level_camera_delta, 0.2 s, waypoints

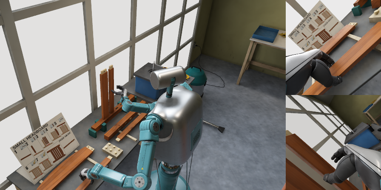R -153 1123 1605, -84 0 54, 54 1 84, 53, tips 15 13 124, 21 81 126, 4 81 125. L -274 1416 963, 0 100 -1, 84 -1 -54, 39, tips 16 -20 124, 20 -74 125, 3 -74 125. Base. Camera 1474, 3 59 81, 100 -6 0

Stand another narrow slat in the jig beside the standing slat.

R502499499500500500499t500500500i500501500m500501500 L500499500500500500485t503463487i500525492m501514495 B500500500
